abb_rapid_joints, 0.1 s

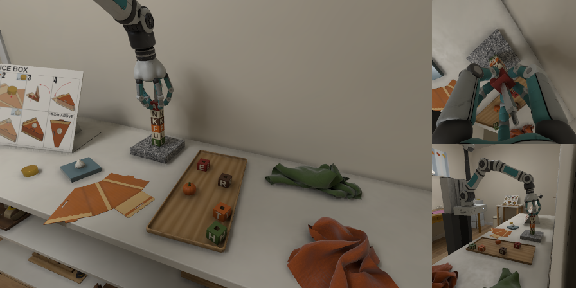R joints 6 37 79 -5 53 96, 727 -88 194, 18 -9 -98, -17 -98 6, 39, tips 0 -28 148, 25 -8 147, 14 22 147, -16 23 147, -27 -9 147. Torso joints 619. Base. Camera 34 -447 431, 87 17 -45, 23 -97 7
MoveAbsJ [6.1,36.9,79.3,-5.1,52.9,95.9], vmax, fine, tool0;
g_MoveTo 38.9;
Set_thumb [0.0,-28.2,148.0];
Set_index [25.1,-8.3,146.6];
Set_middle [14.4,21.9,147.4];
Set_ring [-15.8,23.2,147.0];
Set_little [-26.7,-8.9,147.0];
Set_torso [619.4];
Set_base [0.0,0.0,0.0];

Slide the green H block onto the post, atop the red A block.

g_MoveTo 48.6;
Set_thumb [0.0,-32.2,147.0];
Set_index [29.5,-9.9,146.6];
Set_middle [17.8,26.6,147.5];
Set_ring [-19.4,26.7,147.0];
Set_little [-31.1,-10.3,147.0];
Set_base [0.0,-0.1,0.0];
